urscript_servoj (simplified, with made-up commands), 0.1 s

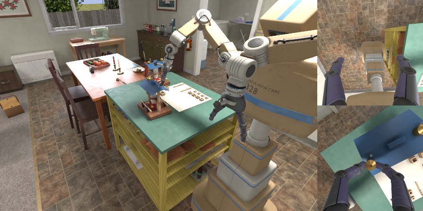R joints 2 131 -22 115 -45 16 -119, 305 -569 267, 23 -13 -96, -53 -85 -1, 19, tips 0 -17 145, 0 18 146. L joints 139 -12 -131 75 -49 59 -89, 408 42 344, 0 0 -100, 0 -100 0, 126, tips 0 75 146, 0 -74 147. Torso joints 568. Base. Camera 892 342 768, -44 -72 -53, -85 53 -2
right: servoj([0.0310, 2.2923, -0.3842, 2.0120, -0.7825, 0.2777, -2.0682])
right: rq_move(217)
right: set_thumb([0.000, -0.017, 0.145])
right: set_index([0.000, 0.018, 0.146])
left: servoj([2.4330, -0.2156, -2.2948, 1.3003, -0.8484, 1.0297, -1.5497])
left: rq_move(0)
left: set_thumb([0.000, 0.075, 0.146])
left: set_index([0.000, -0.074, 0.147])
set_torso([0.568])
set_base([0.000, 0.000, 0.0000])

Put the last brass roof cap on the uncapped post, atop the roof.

right: servoj([0.0236, 2.2904, -0.3811, 2.0024, -0.7809, 0.2802, -2.0718])
right: rq_move(247)
right: set_thumb([0.000, 0.008, 0.133])
right: set_index([0.000, -0.019, 0.125])
left: servoj([2.4329, -0.2165, -2.2948, 1.2995, -0.8485, 1.0301, -1.5496])
set_base([0.000, 0.000, -0.0001])
